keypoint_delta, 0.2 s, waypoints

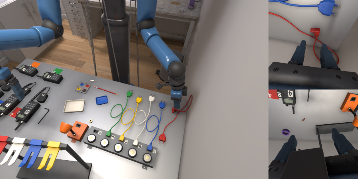R -511 501 367, 3 96 -26, 100 -3 2, 94. L 231 674 452, 22 97 -12, 33 4 94, 39. Base. Camera 760, 0 78 63, 100 0 0

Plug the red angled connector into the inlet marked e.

R500500500 L512518503498501503508499500 B499500500
